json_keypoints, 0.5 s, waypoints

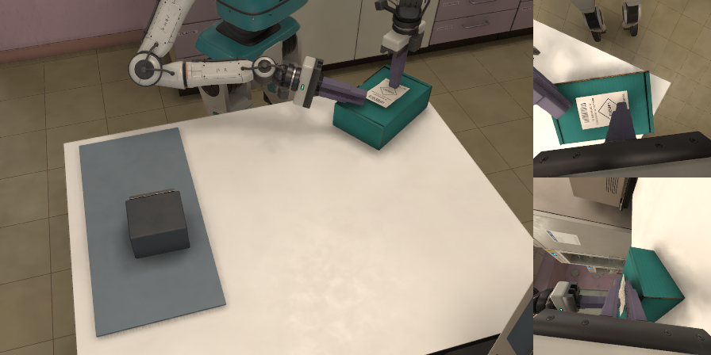R 490 -122 96, 85 49 -17, -15 -9 -98, 13. L 515 0 86, 0 0 -100, -1 100 0, 0. Base. Camera 1091 -1145 1030, -46 51 -73, 74 67 0
{"right": {"points": [387.5, -180.7, 116.8, 492.3, -120.2, 112.0, 487.3, -123.1, 79.5]}, "left": {"points": [514.2, -0.3, 206.3, 514.7, 10.1, 86.4, 514.8, -9.9, 86.3]}, "base": [0.0, 0.0, 0.000]}

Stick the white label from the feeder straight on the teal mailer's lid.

{"right": {"points": [388.7, -265.2, 181.6, 496.3, -203.0, 194.8, 485.4, -208.8, 125.9]}, "left": {"points": [514.3, -49.4, 222.2, 514.6, -23.8, 102.3, 514.9, -73.8, 102.1]}}
